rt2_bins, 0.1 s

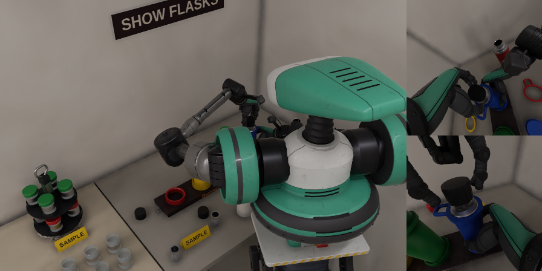R 545 34 94, 0 72 -69, 100 0 0, 52, tips 16 12 125, 24 78 126, 6 80 125, -10 43 56, -22 41 51. L 545 37 216, 0 1 -100, -75 66 1, 55, tips 15 -12 124, 23 -81 126, 6 -82 125, -10 -40 64, -21 -39 58. Base. Camera -723 358 1116, 80 -8 -60, -13 -99 -3

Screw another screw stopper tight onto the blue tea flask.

0 128 128 128 128 128 128 156 128 128 128 128 128 128 128 128 128 128 128 128 128 128 128 128 128 128 128 127 169 112 128 128 128 128 128 128 128 128 128 128 128 128 128 128 129 128 128 128
